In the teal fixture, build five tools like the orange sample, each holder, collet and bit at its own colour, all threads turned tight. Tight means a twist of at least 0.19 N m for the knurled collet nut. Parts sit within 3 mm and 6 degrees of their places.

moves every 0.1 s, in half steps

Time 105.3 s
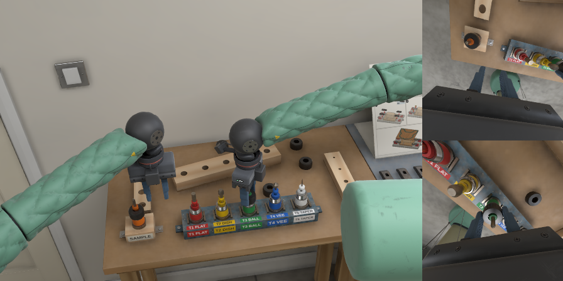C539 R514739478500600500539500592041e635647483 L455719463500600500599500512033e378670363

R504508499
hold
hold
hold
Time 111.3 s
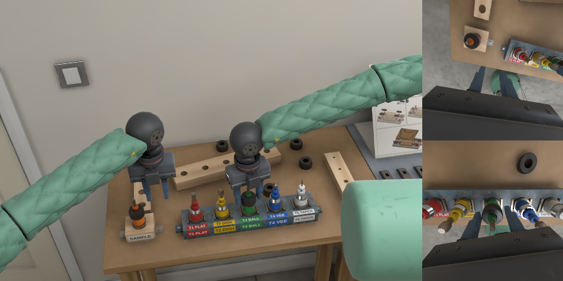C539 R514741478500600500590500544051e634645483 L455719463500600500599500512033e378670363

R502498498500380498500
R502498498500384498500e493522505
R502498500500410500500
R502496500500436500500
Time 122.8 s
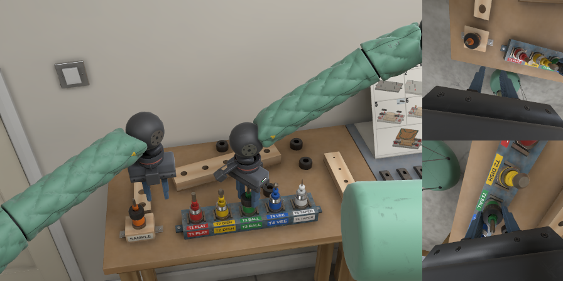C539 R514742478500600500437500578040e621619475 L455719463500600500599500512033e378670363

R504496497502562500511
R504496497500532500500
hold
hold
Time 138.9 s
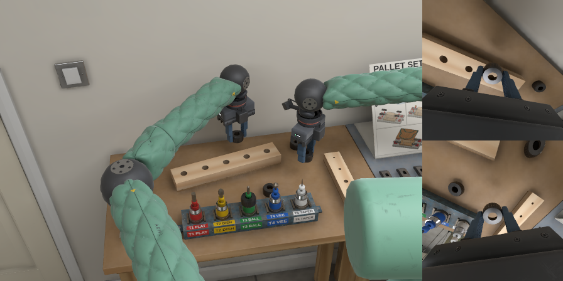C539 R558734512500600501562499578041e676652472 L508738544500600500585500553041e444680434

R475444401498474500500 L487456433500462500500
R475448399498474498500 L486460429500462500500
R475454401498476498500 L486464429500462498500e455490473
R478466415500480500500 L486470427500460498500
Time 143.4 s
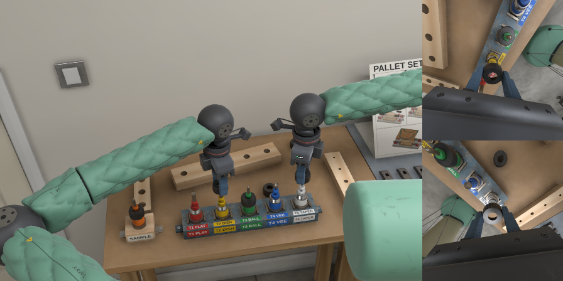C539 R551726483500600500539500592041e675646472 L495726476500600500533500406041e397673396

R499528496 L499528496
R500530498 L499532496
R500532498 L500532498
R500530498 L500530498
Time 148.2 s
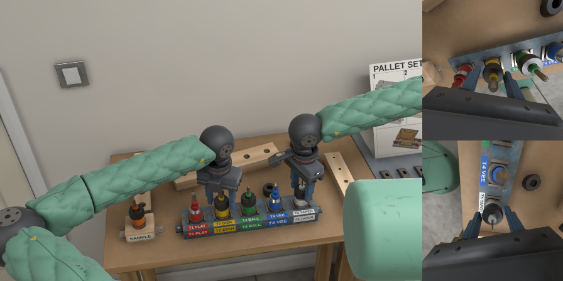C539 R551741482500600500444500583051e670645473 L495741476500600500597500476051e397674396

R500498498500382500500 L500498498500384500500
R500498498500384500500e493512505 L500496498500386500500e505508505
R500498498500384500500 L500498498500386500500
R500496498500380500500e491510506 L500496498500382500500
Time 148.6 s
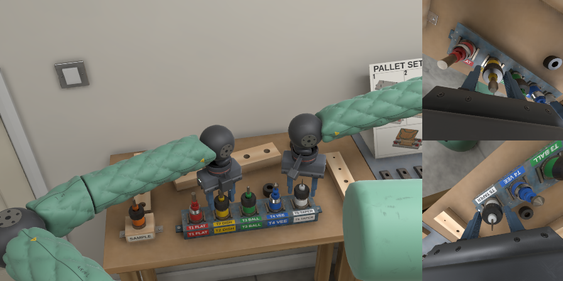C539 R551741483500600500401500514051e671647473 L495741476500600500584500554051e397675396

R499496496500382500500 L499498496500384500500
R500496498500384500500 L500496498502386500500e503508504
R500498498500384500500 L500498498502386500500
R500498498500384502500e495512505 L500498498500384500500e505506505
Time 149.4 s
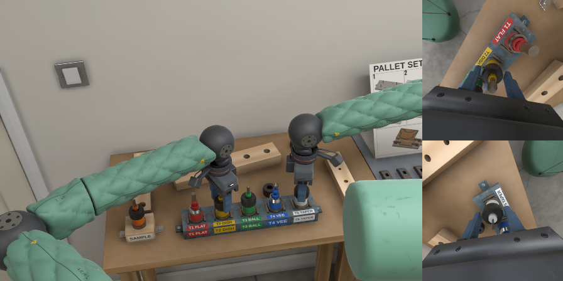C539 R551741483500600500495500400051e672650474 L495741476500600500439500579051e397677396

R499498496500384500500 L500498498500386500500
R499496496500382500500e493510505 L500496498500384500500
R500496498500384500500 L500498498500386500500
R498496498500382500500e493508505 L500498498502384500500
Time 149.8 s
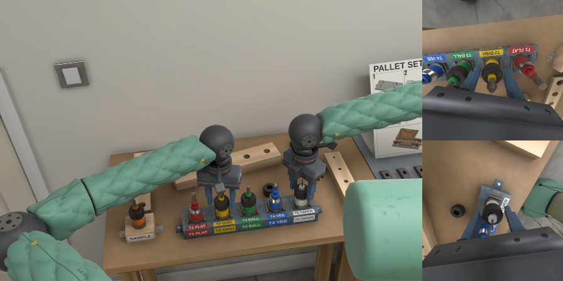C539 R551741482500600500571500429051e672651474 L495741476500600500401500510051e397678396

R500498498500382500500 L500498498500384500500
R500498498500382500500e493510505 L499496496500384500500e505506505
R500496498500384500500 L502498498500384500500
R500496498500382500500e493508505 L500496498500382500500
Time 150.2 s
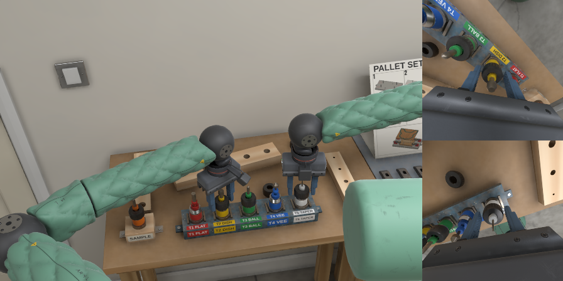C539 R551740483500600500600500505051e672652474 L495741476500600500425500434051e397679396

R500498498500382500500 L500498498500384500500
R500498498500384500500e493508505 L500496498500386500500e503508508
R500498498500386500500 L501498496500388500500
R500496498502410500500 L500496498500412500500
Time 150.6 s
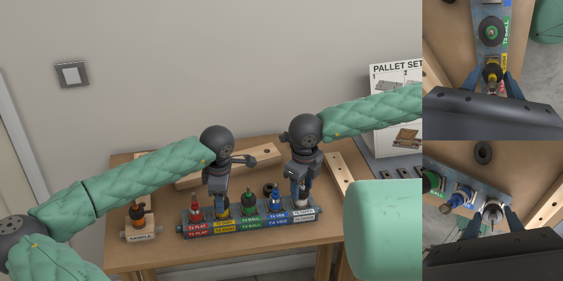C539 R551741483500600500564500577051e673653474 L495741476500600500497500400051e397680396

R500498498502440500500 L500498498500442500500
R500496498500468500500 L500498498500468500500
hold
hold
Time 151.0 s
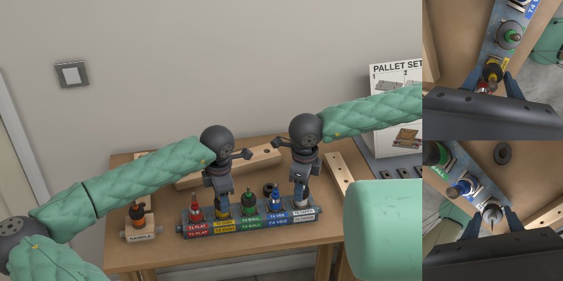C539 R551740483500600500540500592051e673654474 L495741476500600500525500403051e397681396

R499498496500500500460 L500498498500500500460
R499498496500500500460 L500498498500500500460
R500498498502500500460 L500498498500500500460
R500498498502500500460e487496504 L499498496500502500490
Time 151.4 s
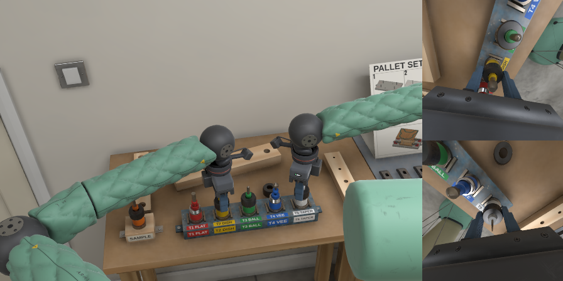C539 R551741483500600500540500592041e673654474 L495741476500600500525500403041e397681396

Re487496504 L499498496500502500490
L499498496500500500490
hold
hold
hold
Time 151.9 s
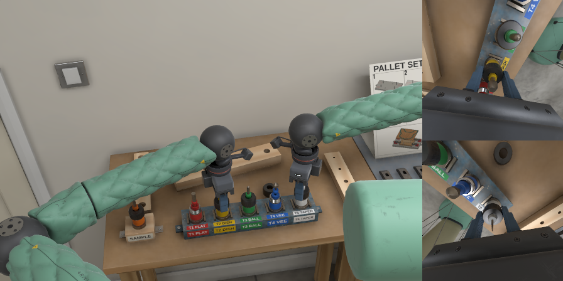C539 R551741483500600500540500592041e673653474 L495741476500600500525500403041e397681396

hold
R500498498500548500500 L500498498500546500500e505496507
R500498498500594500500 L500498498500592500500
R500498498500616500500e489502506 L500498498500616500500
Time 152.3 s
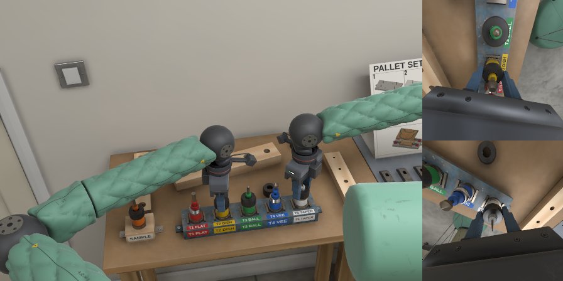C539 R551741483500600500573500568041e673654474 L495741476500600500485500401041e397680396

R500498498500618500500 L499498496500620500500
R499498496500618500500e489500506 L499498496500620500500
R499498496500618500500 L499498496500618500500
R499498496500618500500e487498504 L499498496500616500500
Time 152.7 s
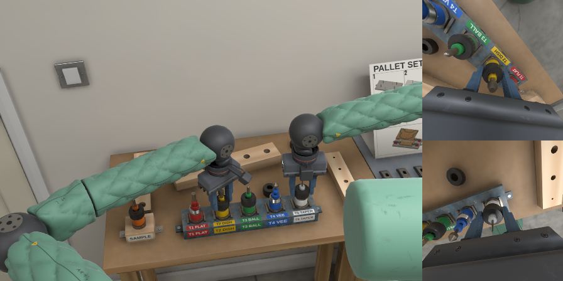C539 R551741483500600500600500491041e673653474 L495741476500600500416500446041e397679396

R499498496500618500500 L499498496500618500500
R497498496500616500500e487500506 L499498496500616500500
R497498496498618500500 L499498496500618500500
R497498496498618500500e487496504 L500498498500618500500
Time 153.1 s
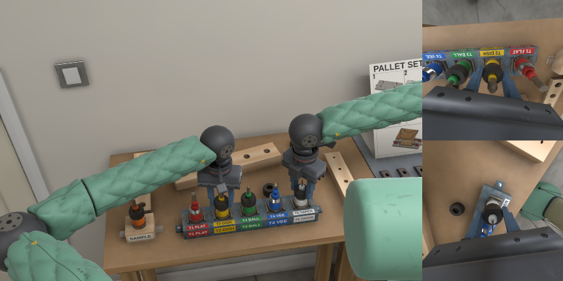C539 R551741483500600500560500420041e672651474 L495741476500600500403500526041e397678396

R497498496500616500500 L500498498500618500500e505496507
R497498496500618500500 L500498498500618500500
R498498498500620500500 L500498498500620500500
R498498498500620502500e491502506 L500498498500620500500
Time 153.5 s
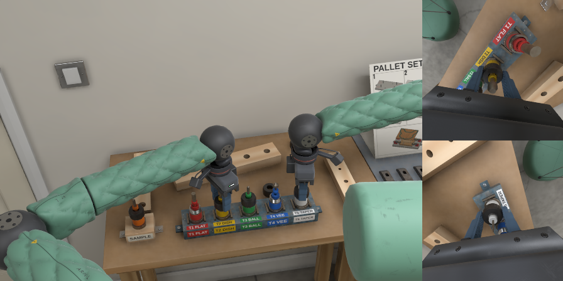C539 R551741483501600500481500402041e672650473 L495741476500600500455500589041e397677396

R498498498500618502500 L500498498500618500500
R498498498500618500500e489498506 L500498498500618500500
R498498498500616500500 L500498498500616500500
R498498498500616500500e488496504 L499498496500616500500
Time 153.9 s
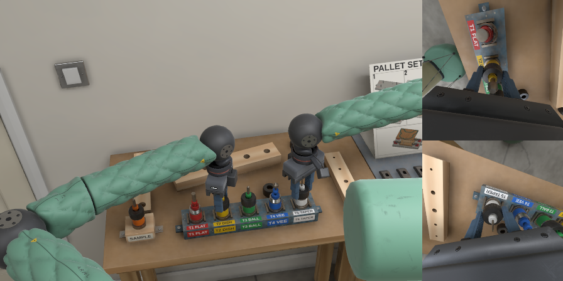C539 R551741483500600500415500448041e671649474 L495741476500600500536500593041e397676396

R498498498500618500500 L499498496500618500500
R498498498500618500500 L499498496500618500500e503500504
R500498498502620500500 L499498496500618500500
R500498498502618502500e492498503 L499498496500618500500
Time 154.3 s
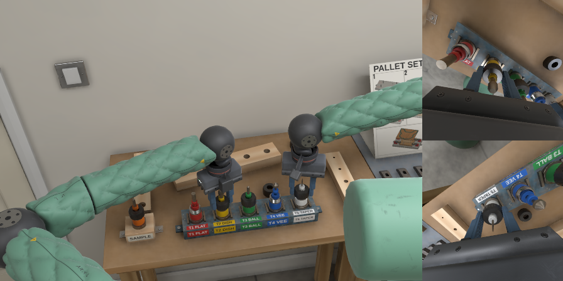C539 R551741483500600500404500529041e671647474 L495741476500600501593500536041e397675396

R500498498500618502500 L499498496500620500500
R500498498500618500500e487496504 L499498496500618500500e505500507
R500498498500614500500 L499498496500612500500
R500498498500590500500 L499498496500588500500
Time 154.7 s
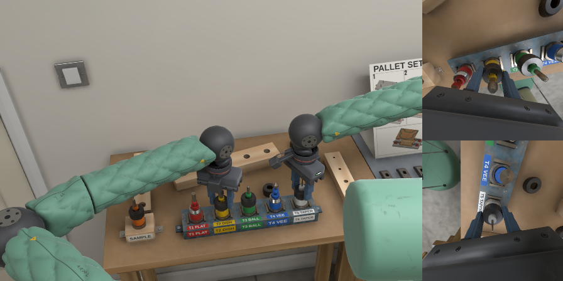C539 R551741483500600500454500589041e670646473 L495741476500600501591500458041e397675396

R500498498500560500510e488500504 L499498496500560500511
R500498498500532500500 L499498496500532500500
hold
hold
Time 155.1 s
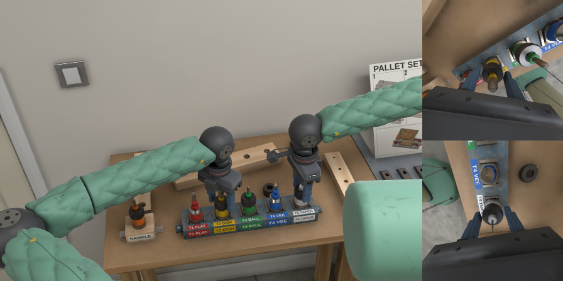C539 R551741483500600500473500596051e670645473 L495741475501600501580500441052e397675396

R500496498500492500500 L500496498500492500500
R500496498500454500500 L500496498500454500500
R500496498500410500500e495514507 L500496498500412500500e505502507
R500498498500386500500 L500498498500386500500
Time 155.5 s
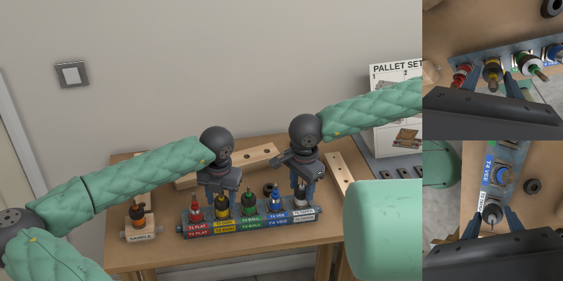C539 R551741483500600500436500577051e671646473 L495741475500600500598500478052e397675396

R500498498502384500500e491510506 L500496498500384500500
R499498496502384500500 L500500498500384500500
R499496496500382500500 L500496498500382500500e505506507
R499496496500384500500e493512505 L500496498500384500500
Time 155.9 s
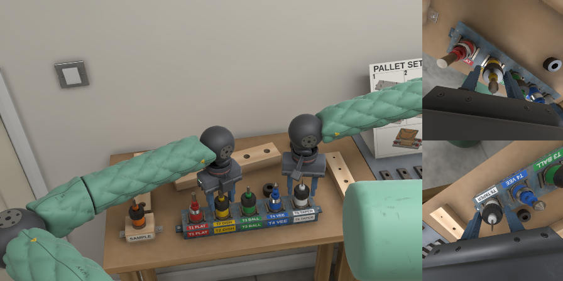C539 R551741482500600500400500505051e671647473 L495741476500600500582500557052e397676396

R500498498500382500500 L500496498500382498500
R500496498500382500500 L500498498500382498500
R500498498500382500500e491512506 L499500496500382500500
R500496498500382500500 L500498498500382500500
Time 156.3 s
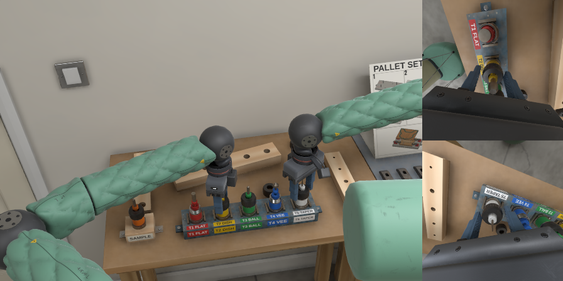C539 R551741483500600500429500429051e671649473 L495741475500600500512500599052e397676396

R500496498500382500500 L500496498500382500500e503506504
R500498498500382500500 L500496498500382500500
R500498498500382500500 L502496498500382500500
R501500496500382500500e494516503 L499502496500382500500
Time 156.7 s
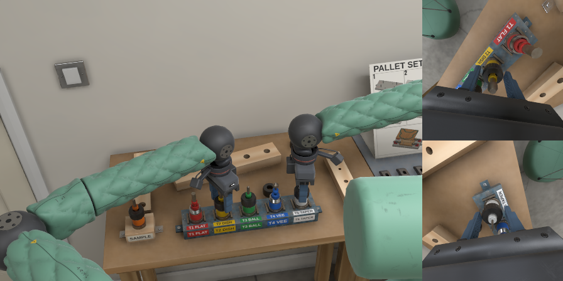C539 R551741483500600500505500400051e672650474 L495741475500600500435500576052e397677396

R500496498500382500500 L500498498500380500500e503510504
R498496498500382500500 L500496498500382500500
R498496498500380500500 L500494498500382500500
R501500496500380500500 L499500496500380500500e503510504
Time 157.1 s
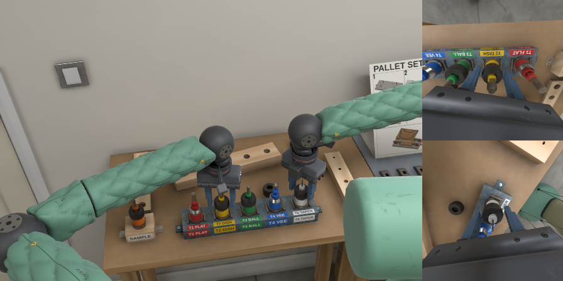C539 R551741483500600500577500437051e672651474 L495741475500600500400500503052e397679396

R500496498500380500500e492510503 L500498498500380500500
R500496498500382500500 L500496498500382500500
R500496498500384500500e495512505 L500496498500384500500
R500498498500384500500 L500496498500384500500
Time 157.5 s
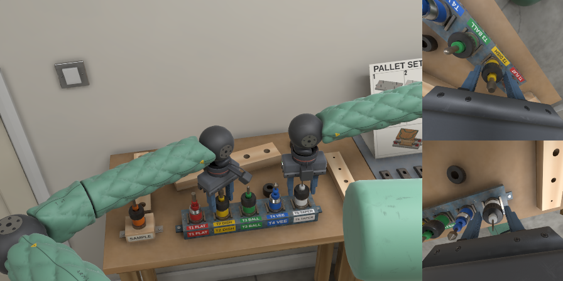C539 R551741483500600500599500515051e672653474 L495741476500600500431500427052e397679396

R500498498500384500500e493508505 L502498498500384500500e505508507
R500498498500382500500 L502498498500382500500
R500496498500386500500e493508505 L500496498500386500500
R499498496500410500500 L500498498500410500500
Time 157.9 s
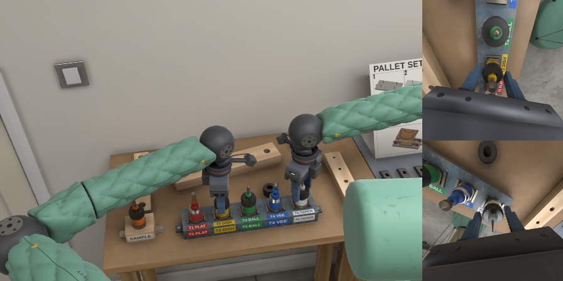C539 R551741483500600500557500582051e673654474 L495741476500600500505500400052e397680396

R500496498500438500500 L500498498500438500500
R500498498500470500500 L499498496500470500500
R500498498502488500500 L500496498500488500500
L500498498
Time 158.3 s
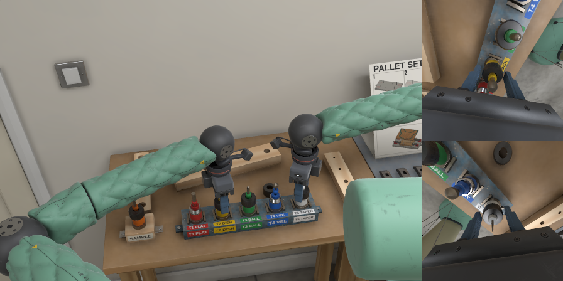C539 R551741483500600500540500592051e673654474 L495741476500600500525500403052e397681396

R499496496500500500460 L500498498500500500460
R500496498500502500460 L499498496500500500460
R500498498500500500460 L500496498500500500460
R500498498500500500490
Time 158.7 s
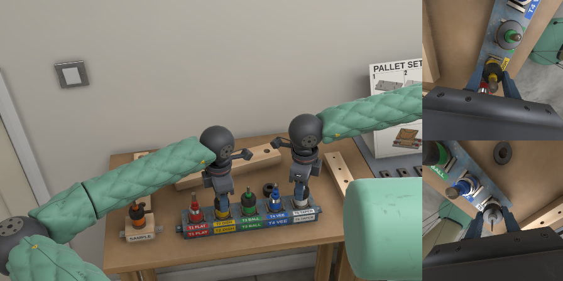C539 R551741483500600500540500592041e673654474 L495741476500600500525500403042e397681396

R500498498500500500490 L500498498500502500490
R500498498500500500490 L500498498502500500490
L500498498502500500490
hold
hold
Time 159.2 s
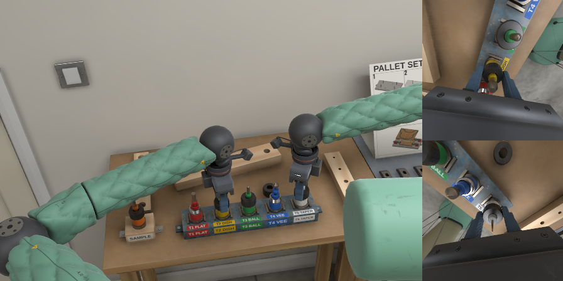C539 R551741483500600500540500592041e673654474 L495741476500600500524500403042e397681396

hold
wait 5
R500498498500546500500e490500504 L500500498500546500500
R500498498500594500500 L500500498500592500500
R499498496500616500500e488498504 L500500498502616500500e505496507
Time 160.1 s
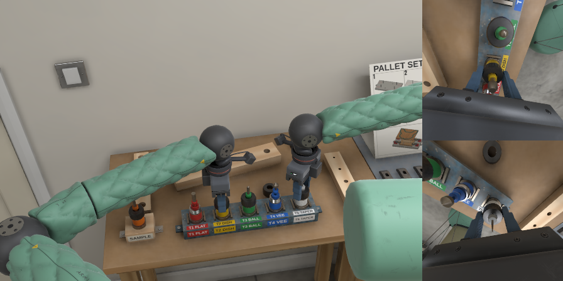C539 R551741483500600500566500575041e673654474 L495741476500600499495499400042e397681396

R499498496500618500500 L500500498502620500500
R499498496500618500500e487496504 L500500498502620500500
R499498496500620500500 L500500498502620500500
R499498496500620500500 L500500498502620500500
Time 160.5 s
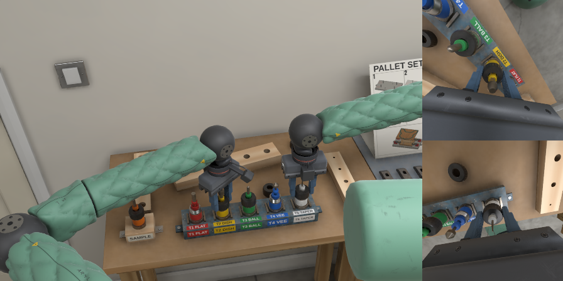C539 R551741483500600500600500501041e672652474 L495741476500600500422500437042e397679396

R499498496500618500500e489502506 L500500498502618500500e501498508
R497498496500616500500 L500500498502618500500
R497498496500616500500e489500506 L500500498500618500500
R497498496500620500500 L500500498500620500500
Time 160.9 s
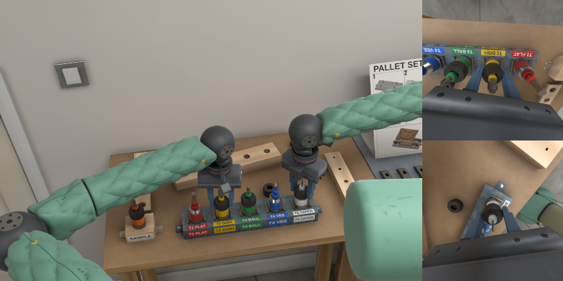C539 R551741483500600500568500426041e672651474 L495741476500600500401500516042e397678396

R497498496500616500500e488498504 L500500498500616500500
R497498496500620502500 L500500498500620500500
R498498498500618502500e490500504 L500500498500618500500e505500505
R498498498500620502500 L500500498500620500500
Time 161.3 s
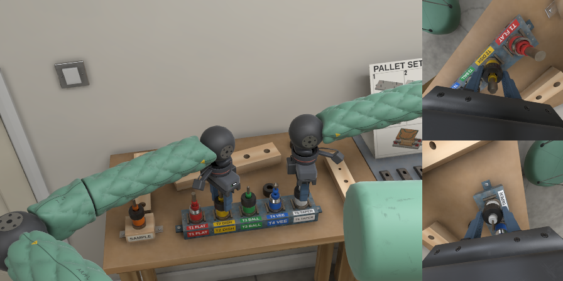C539 R551741483500600500491500400041e672650474 L495741476500600500446500584042e397677396

R498498498500616500500e491500506 L500500498500618500500
R498498498500618500500 L500500498500618500500
R498498498500618500500e488496504 L500500498500618500500
R498498498500616500500 L498500498500616500500e503500504
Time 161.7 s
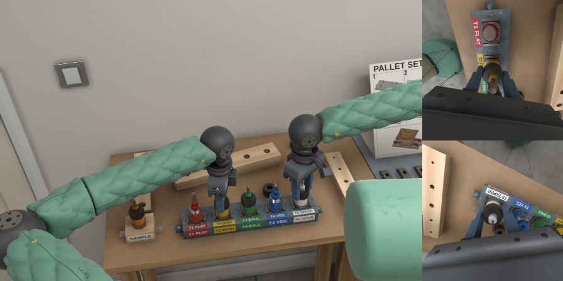C539 R551741482500600500420500440041e671649474 L495741476500600500526500597042e397677396

R498498498500618500500 L498500498500618500500
R498498498500620500500 L500500498500618502500
R498498498500618502500e490500502 L500500498500618502500
R500498498500618502500 L500500498500620500500e505498507
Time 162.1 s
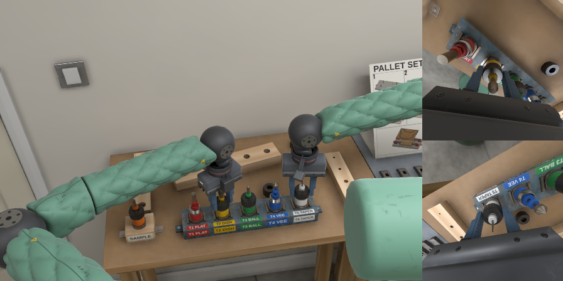C539 R551741482500600500402500518041e671647474 L495741476500600500589500546042e397676396

R500498498500618500500 L500500498500618500500
R500498498500618500500 L500500498500616500500
R500498498500614500500e489498506 L500500498500612500500
R500498498500588500500 L500498498502588500500
